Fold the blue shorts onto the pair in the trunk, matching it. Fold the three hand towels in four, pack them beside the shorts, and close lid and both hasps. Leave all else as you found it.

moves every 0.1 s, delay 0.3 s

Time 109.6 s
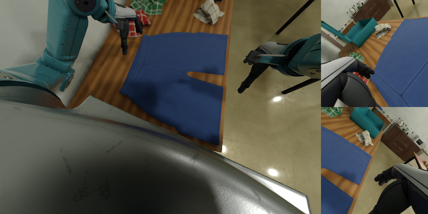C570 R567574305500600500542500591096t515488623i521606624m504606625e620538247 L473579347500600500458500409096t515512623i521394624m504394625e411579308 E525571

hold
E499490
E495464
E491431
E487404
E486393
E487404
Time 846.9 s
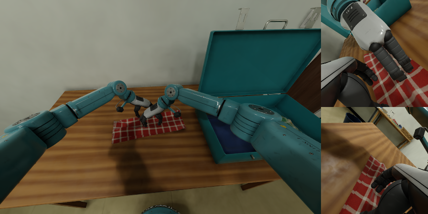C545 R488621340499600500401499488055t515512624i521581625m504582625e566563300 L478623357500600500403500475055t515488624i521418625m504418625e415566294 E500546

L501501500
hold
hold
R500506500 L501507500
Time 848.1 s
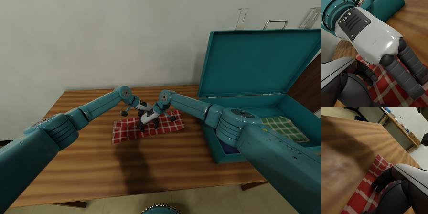C545 R484631340500600500402500480055t515512624i521581625m504582625e555566298 L481631357500600500402500480055t515488624i521418625m504418625e423569295 E500546

R500501500 L500502500
R500502500 L500503500
R500503500 L500503500
L500503500
R500502500 L500503500
R500502500 L500504500
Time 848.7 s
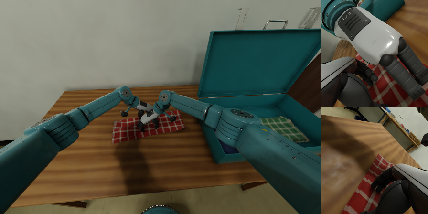C545 R484631340500600500402500480055t515512624i521581625m504582625e555567298 L481632357500600500402500479055t515488624i521418625m504418625e423570295 E500546

R500502500 L500505500m500500501
Li500500501
R501502500i500501500 Lm500499501
hold
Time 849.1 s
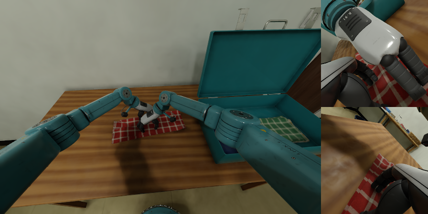C545 R484632340500600500402500480055t515512624i521581625m504582625e554567298 L481632358500600500402500479055t515489624i521418625m504419625e423570295 E500546

hold
Rm500500501 Li500498500m500498501
Rt500504500i500497500m500498500 Lt500496501i500502500m500502501
R500503501t500506500i500495500m500495500 L499504500t500494500i500505500m500505500
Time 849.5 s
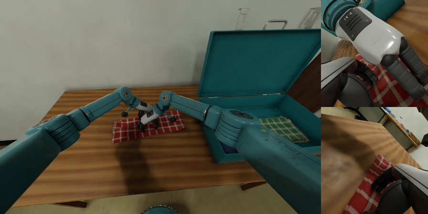C545 R484632340500600500402500480055t515512624i521582625m504582625e555567298 L481632358501600500402501480055t515489624i521419626m504419625e423570295 E500546

L499504500500500501500
Rt500505500i500495500m500495500 Li500505500m500505500
Rt500504500i500495500m500496500 Lt500495500i500506500m500505500
R501502500t500504500m500496500 Lm500505500
Rt500504500i500495500m500496500 Lt500496500i500506500m500505500
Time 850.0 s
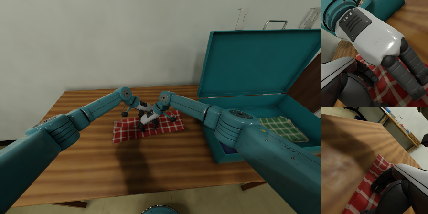C545 R484632340500600500402500480048t515515624i521578625m504578625e554567298 L481632358500600500402500480048t515485624i521422626m504423625e423570295 E500546

R501503500t500504500i500495500m500496500 Lt500496500i500506500m500505500
Rt500504500m500496500 Lt500495500i500507500m500505500
Rt500504500i500495500m500496500 Li500507500m500505500
Rt500504500i500495500m500496500 Lt500495500i500507500m500505500
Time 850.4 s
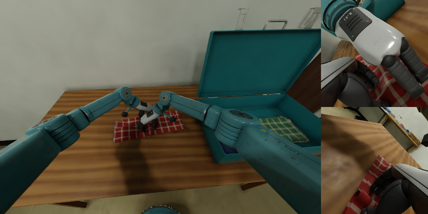C545 R484632340500600500402500480040t515518624i521574625m504573625e554567298 L481632358500600500402501479039t515482624i521427626m504428625e423570295 E500546

Rt501505500m500496500 L498504499t500495500i500507499m500505500
Ri500495500m500496500 Lt500495500i500508499m500505500
Rt500505500i500495500m500496500 Lt500495500i500507500m500505500
Rt500505500i500495500m500496500 Lt500494500i500505500m500505500
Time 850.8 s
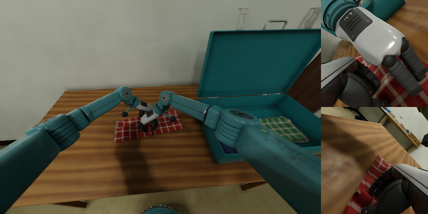C545 R484632340500600500402500480032t515521624i521569625m504569625e554567298 L481632358501600500402501479029t515478625i521434626m504434625e423570295 E500546

Rt500505500i500495500m500496500 Lt500494500i500506500m500505500
R501503501t500505500i500495500m500496500 L499504500t500494500i500507500m500505500
Rt500505500i500495500m500496500 L499504500t500494500m500505500
Rt500505500i500494500m500496500 Lt500493500i500508499m500505500
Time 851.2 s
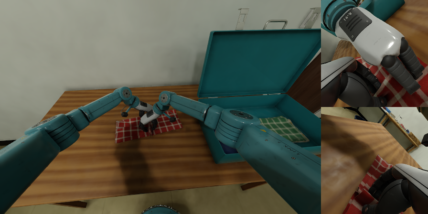C545 R484632340500600500402500480023t515526624i521564625m504564625e554567298 L481632358500600500402500479017t515473625i521441626m504440625e423570295 E500546

Rt500505500i500494500m500496500 Lt500493500i500508498m500505500
Rt500506500i500494500m500495500 Lt500492499i500508498m500506500
Rt500506499i500493499m500495500 Lt500498499m500506499
Rt500507499i500492499m500495500 Lt500496499i499503499m500504499
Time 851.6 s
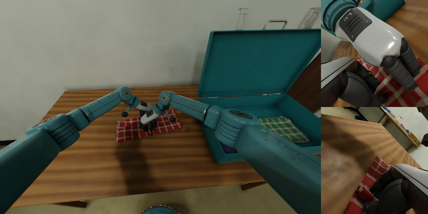C545 R484632340500600500402500480013t515530625i521559626m504559625e554567298 L481632358500600500402500479007t515468625i522446626m504446626e423570295 E500546

R502503500t500503499i500497499m500494500 L499504500t500490497i499504498m500502498
Rm500494499 Lt501485497i499506498m500503498
Rm500493499 Lt501484496i499506498
Rt501508498i500495498m500498498 Li499506498
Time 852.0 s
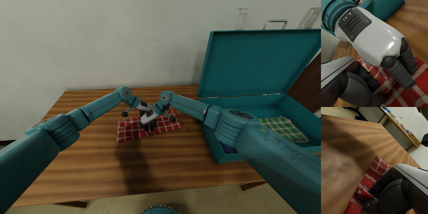C545 R484632340500600500402500480009t515531625i521555627m504556626e554567298 L481632358500600500402500479003t515468625i521451625m504449626e423570295 E500546

Rt501512497i500492498m500497498 Lm500504498
Rt502515496i500491497m500497497 Lt501486496
R501503501
Ri499494498
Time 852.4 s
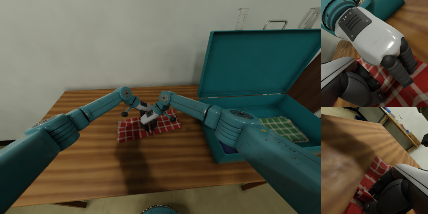C545 R484632340500600500402500480006t514532625i521553625m504553626e555567298 L481632358500600500402500479001t515466625i521450625m504449626e423570295 E500546

R501503500
hold
hold
hold
hold
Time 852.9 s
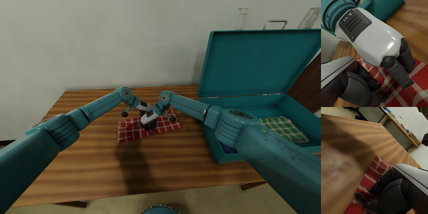C545 R484632340500600500402500480001t514535624i521551625m504553625e554567298 L481632358500600500402500479001t515466625i521450625m504449625e423570295 E500546

R501504501
L499503500
R501503500
hold
L499504501
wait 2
